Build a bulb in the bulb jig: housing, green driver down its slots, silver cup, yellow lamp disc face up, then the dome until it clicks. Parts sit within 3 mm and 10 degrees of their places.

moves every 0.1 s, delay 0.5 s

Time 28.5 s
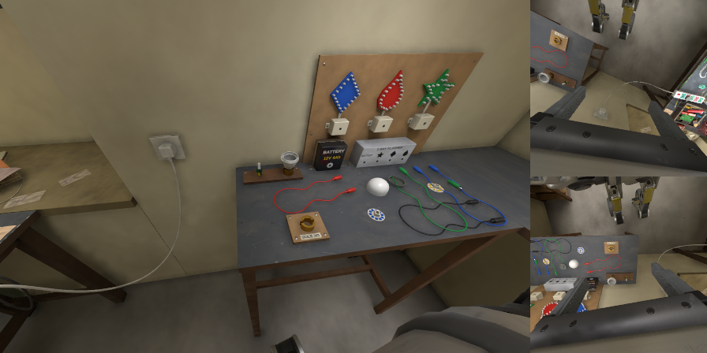C540 R518483304500600500406500467110e575463277 L442489299500600500406500467110e425461234 E480540

R502536531500502500500
R502539533500503500500
R502540534500503500500
R502540534500503500500
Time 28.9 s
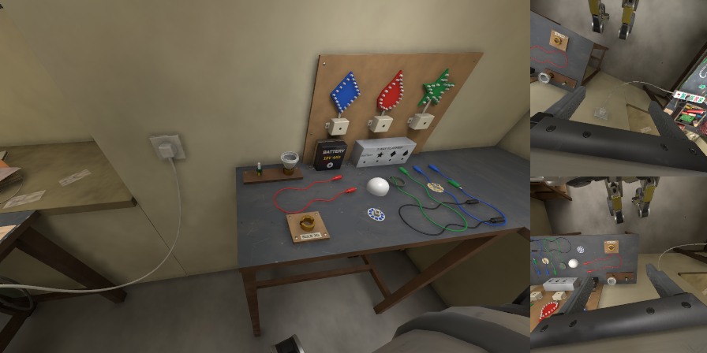C540 R518486306500600500405500467077e576464280 L442489299500600500406500467110e425461235 E480540

R502540534500503500500
R502540534501503500500
R502540534501503500500
R502540534500503500500
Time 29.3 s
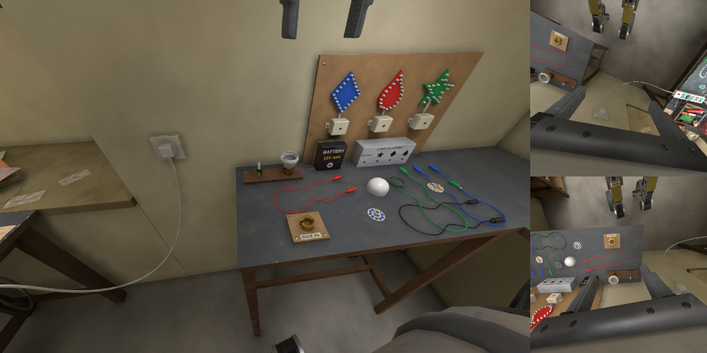C540 R519501319500600500404500471074e579470288 L442489299500600500406500467110e425461234 E480540

R502539534500503500500
R502540534501503500500e496522520
R502540533501503501500
R502540534500503501500
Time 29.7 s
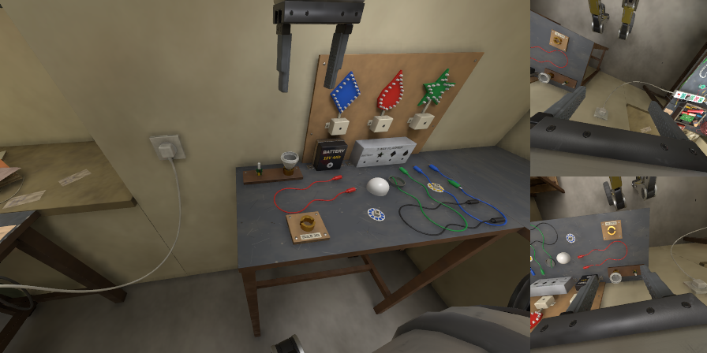C540 R520519334500600500403500475074e580477297 L442489299500600500406500467110e425461234 E480540

R502539534500503500500e490526520
R501540532501503500500
R501541526501502500500
R501539518
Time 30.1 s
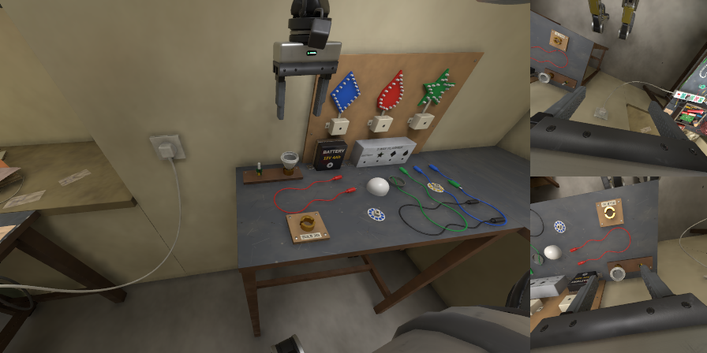C540 R521538351500600500402500480074e578488308 L442489299500600500406500467110e425461234 E480540

R500530509
R500520503
R500509501500501500500
R500503500
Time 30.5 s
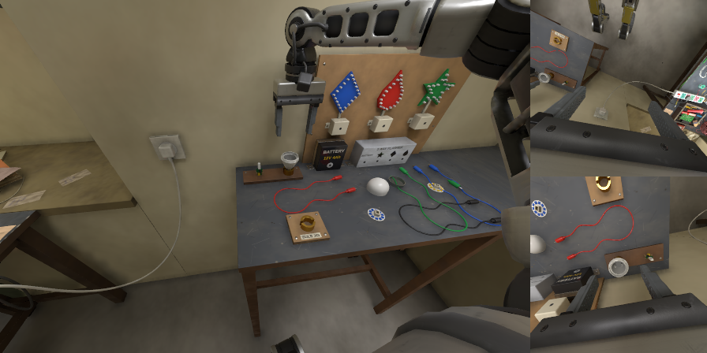C540 R522556365500600500401500485074e573499315 L442489299500600500406500467110e425461234 E480540

hold
hold
hold
R500499500
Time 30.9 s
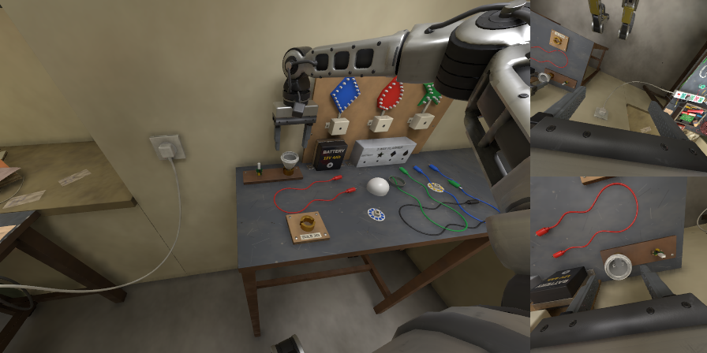C540 R523568368500600500401500485074e572504317 L442489299500600500406500467110e425461234 E480540

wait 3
R500506501500500500496
R500514502
R500519502
R500520501
R500519500
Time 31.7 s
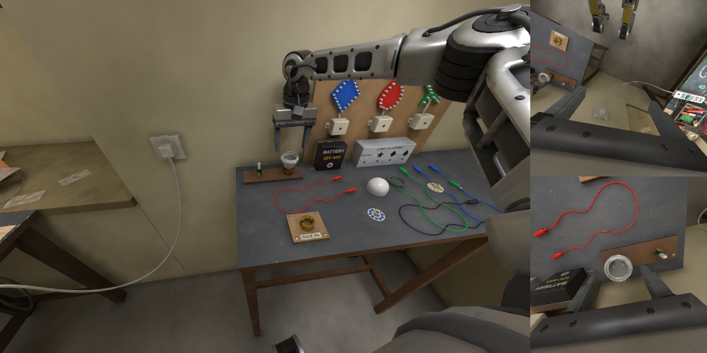C540 R523568368500600500401500486074e572504317 L442489299500600500406500467110e425461235 E480540

R500516500
R500509500500500500497
R500503500500500500497
hold
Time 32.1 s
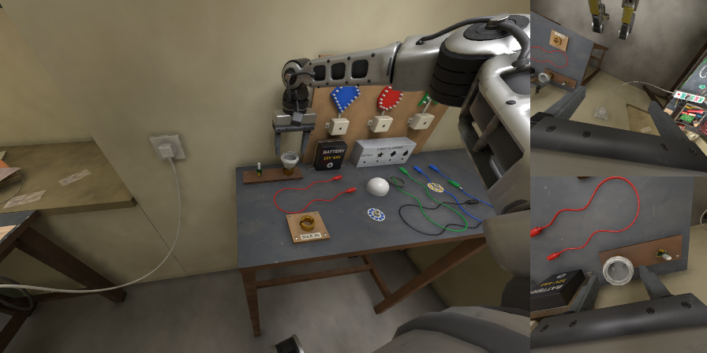C540 R522574369500600500401500486070e572507319 L442489299500600500406500467110e425461234 E480540

R500499500500500500496
hold
R500500500500500500496
hold
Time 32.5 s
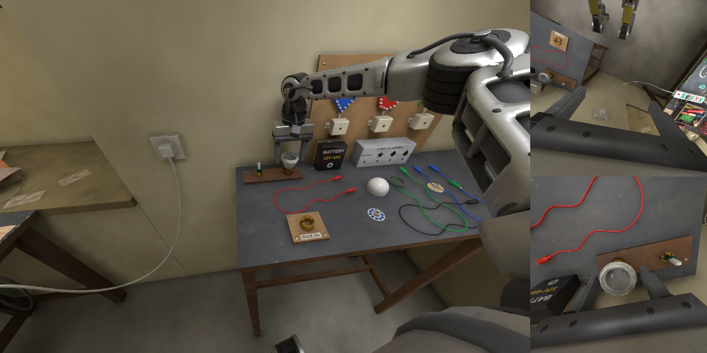C540 R523580369500600500401500486067e572509319 L442489299500600500406500467110e425461234 E480540

R500500500500500500496
hold
hold
hold
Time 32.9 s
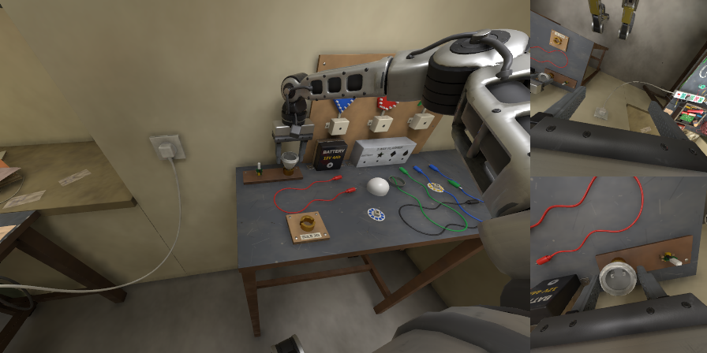C540 R523580369500600500401500486063e572509319 L442489299500600500406500467110e425461234 E480540

R500490500500500500496
R500479499e501488496
R501472494500500500505e505484493
R502473486500499500500
R504482472
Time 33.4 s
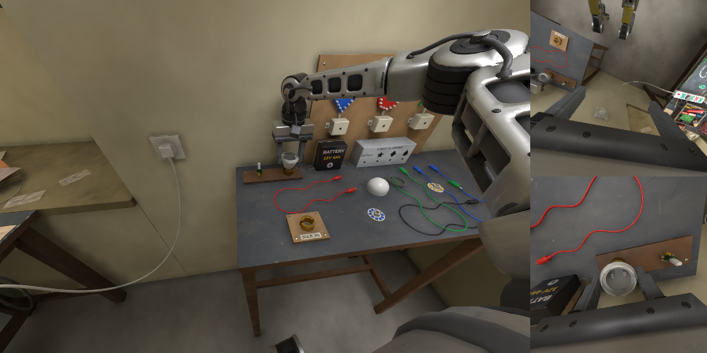C540 R523580369500600500401500486058e572509319 L442489299500600500406500467110e425461234 E480540

R505491459
R506497453
R505500451
R505501452e525503488
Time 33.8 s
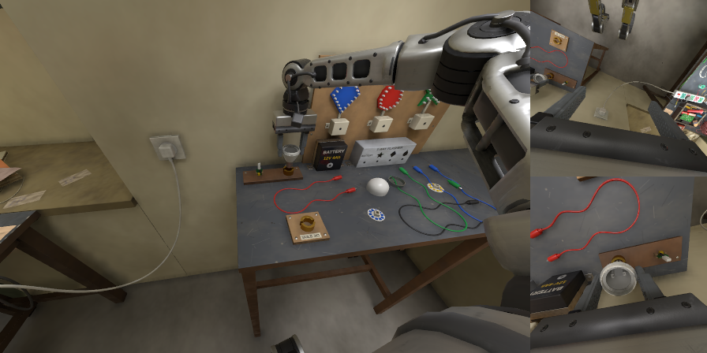C540 R523569366500600500401500485058e574503317 L442489299500600500406500467110e425461234 E480540

R506500452499499500500
R506500452
R506501452
R505504457
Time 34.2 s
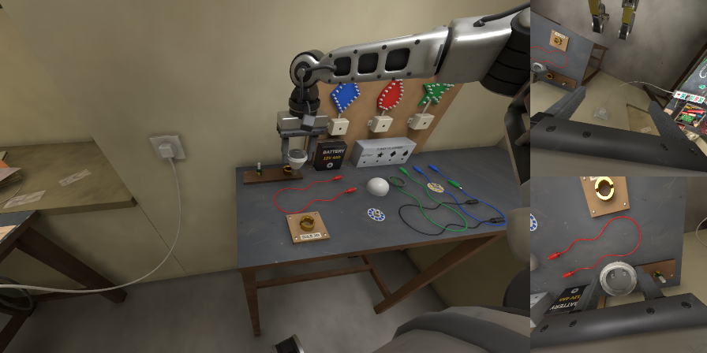C540 R525567347500600501401500485058e586500310 L442489299500600500406500467110e425461235 E480540

R504509464e509501493
R502512478
R501513491
R500509498
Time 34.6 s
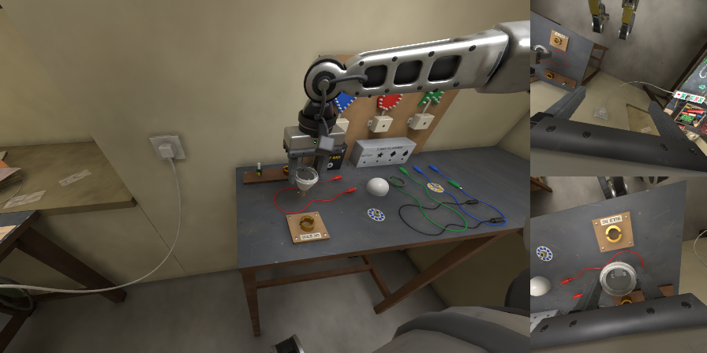C540 R527567326500600500401500484058e596502305 L442489299500600500406500467110e425461235 E480540

hold
R500500500
hold
hold
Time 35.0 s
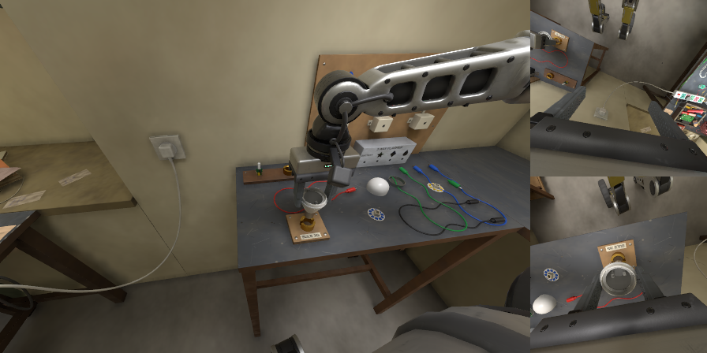C540 R528572316500600500401500484058e598503303 L442489299500600500406500467110e425461235 E480540

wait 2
R500501500
R500503500
R500505499500501500500
R500506499
R500506500
R500506500
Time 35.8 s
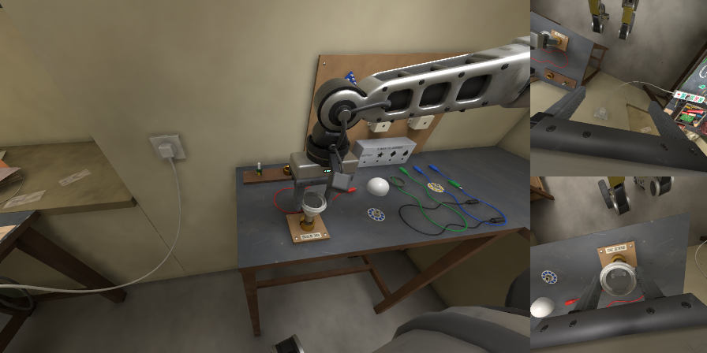C540 R528573316500600500401500484058e598503304 L442489299500600500406500467110e425461235 E480540

R500505500
R500505500
R500506500
R500506500
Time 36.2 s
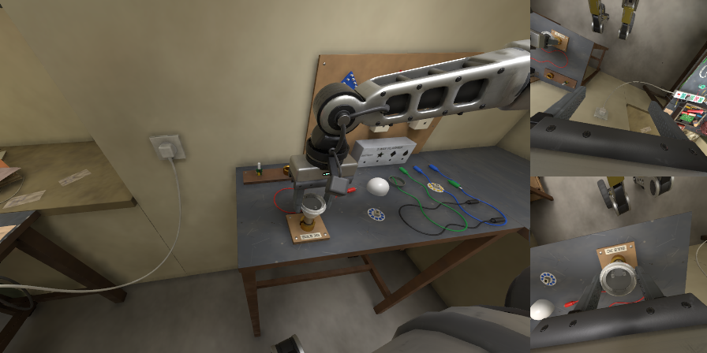C540 R528575315500600500401500485058e598504304 L442489299500600500406500467110e425461235 E480540

R500505500e500506502
R500505500e502508502
R500504500e501507502
hold
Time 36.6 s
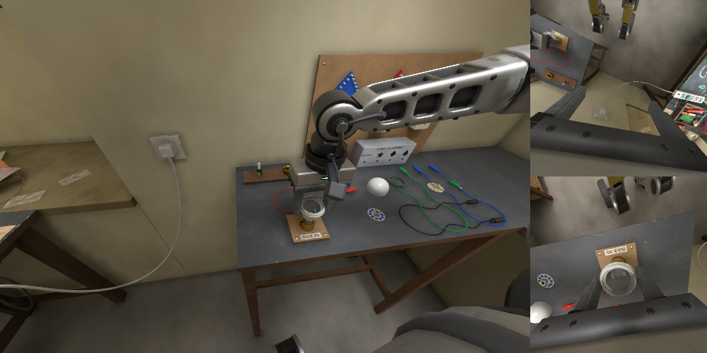C540 R528577315500600500401500485058e597505305 L442489299500600500406500467110e425461235 E480540

hold
hold
R500500500500500500510
hold
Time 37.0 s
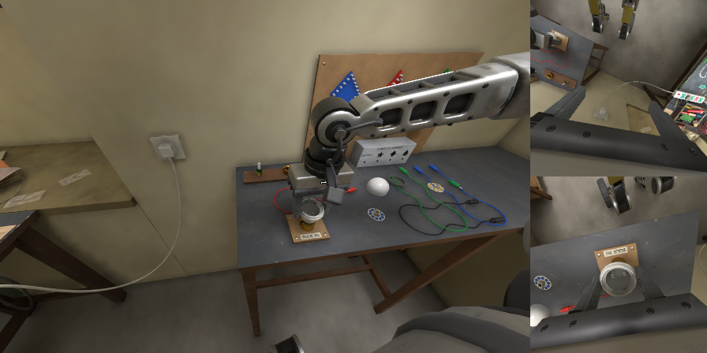C540 R528580315500600500401500485058e598508306 L442489299500600500406500467110e425461234 E480540

hold
hold
hold
hold
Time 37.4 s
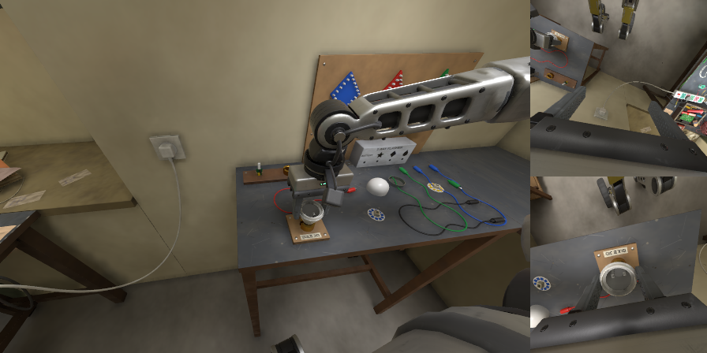C540 R528580315500600500401500485058e598508306 L442489299500600500406500467110e425461234 E480540

R500487500
R499475502
R494473510
R487478521500500500460
R480487532500501500460
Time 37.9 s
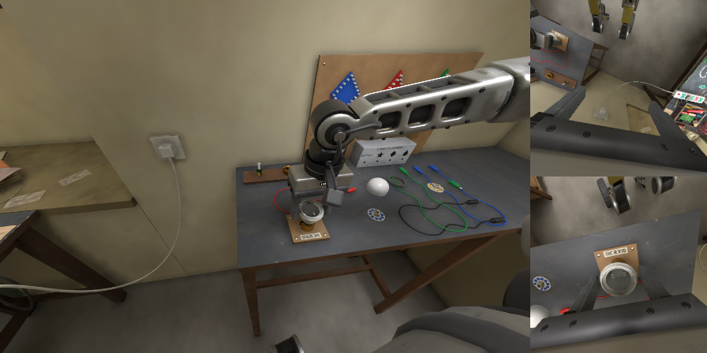C540 R528580315500600500401500485068e598508306 L442489299500600500406500467110e425461234 E480540

R475496539500501500461e469491516
R473500543
R473500544
R473501543
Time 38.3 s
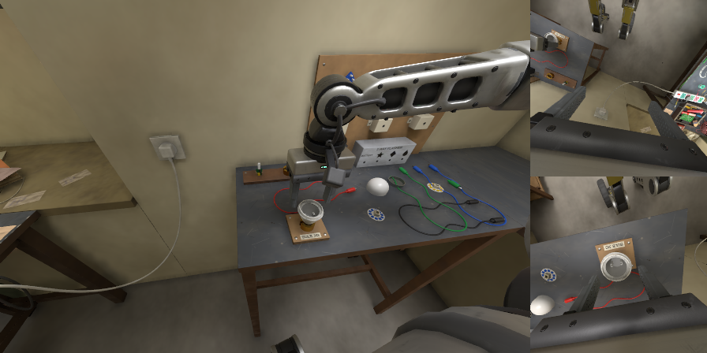C540 R525569320500600500401500485063e595504306 L442489299500600500406500467110e425461235 E480540

R473501543501501500500
R473500543e461503512
R474502542e460505510
R477508538
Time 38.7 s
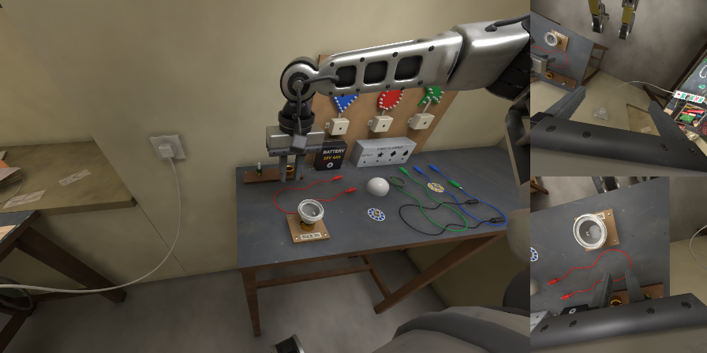C540 R515568338500600499401500486024e581502314 L442489299500600500406500467110e425461235 E480540

R482515531
R489518519
R496516508
R500510502
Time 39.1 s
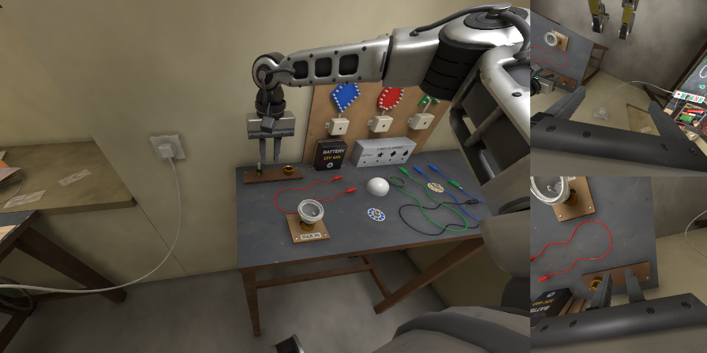C540 R504568355500600500401500487024e568504318 L442489299500600500406500467110e425461234 E480540

L500500500
R500501499500501500500
R500500500
hold
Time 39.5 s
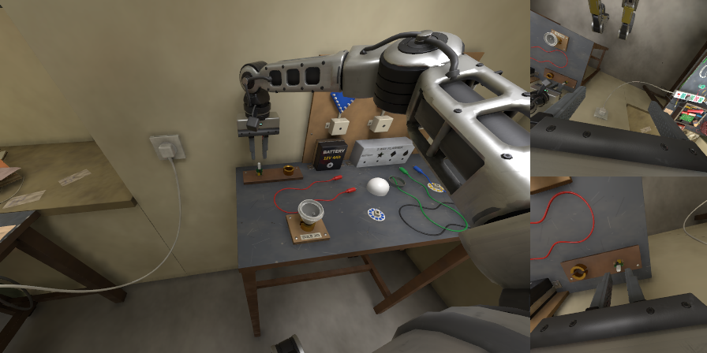C540 R498574365500600500401500487024e555509322 L442489299500600500406500467110e425461234 E480540

hold
hold
R500506500500500500496
R500512501
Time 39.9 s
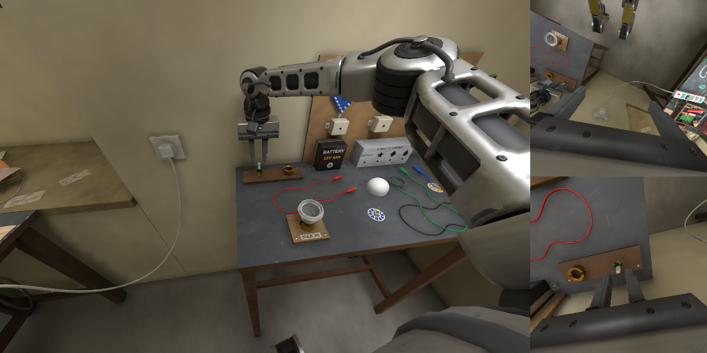C540 R498576366500600500401500488024e554511322 L442489299500600500406500467110e425461235 E480540

R501516501500500500497
R500514500
R500508500
R500503500
hold
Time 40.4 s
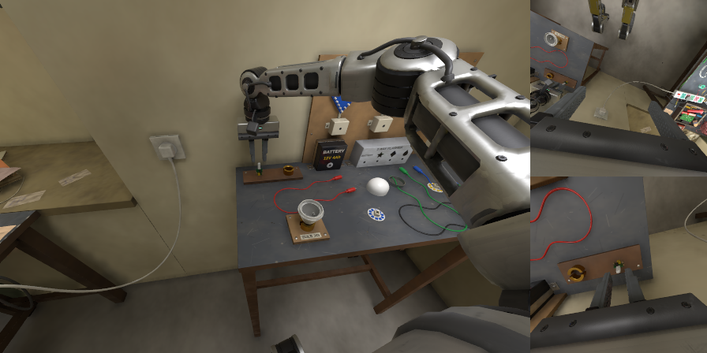C540 R498577366500600500401500488020e554511322 L442489299500600500406500467110e425461235 E480540

R500500500500500500496
hold
R500500500500500500496
hold
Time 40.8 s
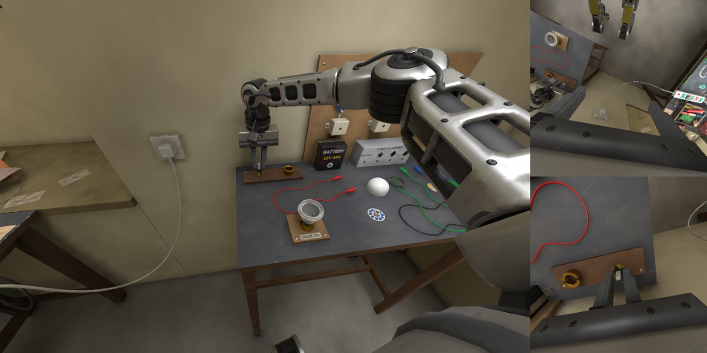C540 R498582366500600500401500488017e554514323 L442489299500600500406500467110e425461235 E480540

R500500500500500500497
hold
hold
hold
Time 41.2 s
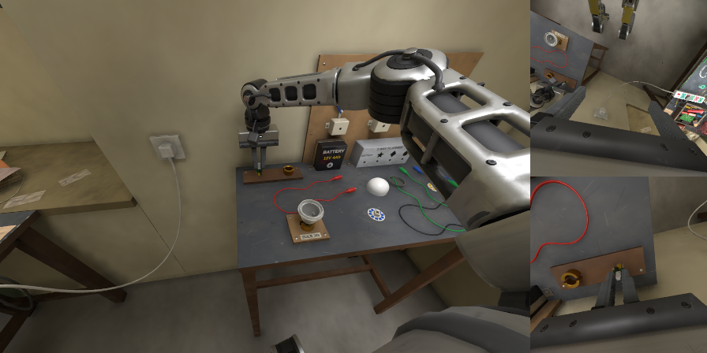C540 R498582366500600500401500488013e554514323 L442489299500600500406500467110e425461235 E480540

R500490500
R500480500
R501471499
R503467496
R508465487e514478493
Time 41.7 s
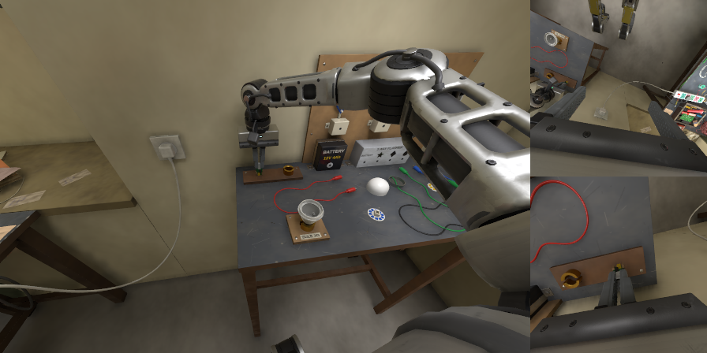C540 R498582366500600500401500488007e554514323 L442489299500600500406500467110e425461235 E480540

R515467476
R521478466
R524491460
R526498458
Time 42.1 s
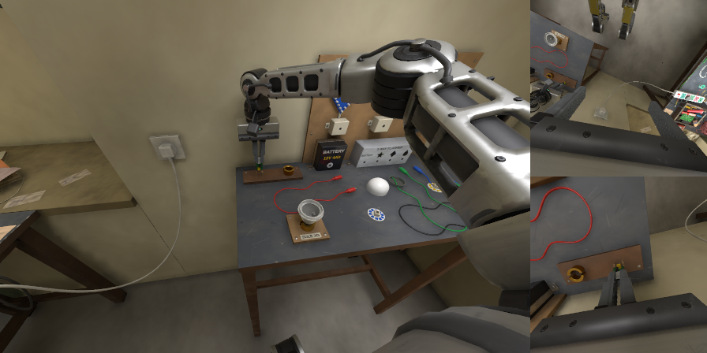C540 R498573366500600500401500488007e556509322 L442489299500600500406500467110e425461234 E480540

R526500458e538494485
R526500458e536496484
R526501457e535500484
R526501457e534503483
